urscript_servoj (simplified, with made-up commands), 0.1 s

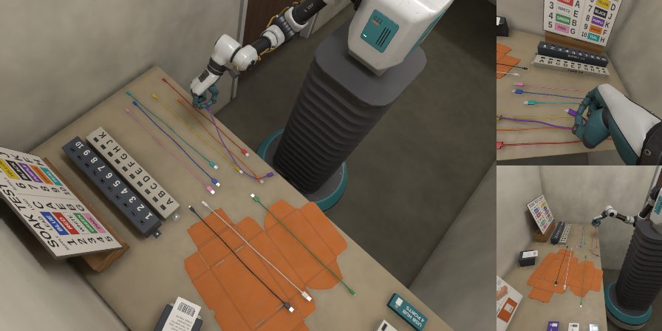R joints 0 26 114 21 -71 39, 464 -315 963, 12 30 -95, 93 -38 0, 0, tips 18 38 106, 19 52 108, 6 44 66, -10 42 59, -21 40 54. Torso joints 458. Base. Camera 943 188 2041, -36 -21 -91, -68 72 11
servoj([-0.0001, 0.4468, 1.9887, 0.3620, -1.2425, 0.6830])
rq_move(255)
set_thumb([0.018, 0.038, 0.106])
set_index([0.019, 0.052, 0.108])
set_middle([0.006, 0.044, 0.066])
set_ring([-0.010, 0.042, 0.059])
set_little([-0.021, 0.040, 0.054])
set_torso([0.458])
set_base([0.000, 0.000, 0.0000])

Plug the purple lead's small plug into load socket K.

servoj([0.0011, 0.4427, 1.9901, 0.3582, -1.2459, 0.6813])
set_thumb([0.018, 0.041, 0.104])
set_index([0.020, 0.050, 0.107])
set_base([0.000, -0.044, 0.0014])
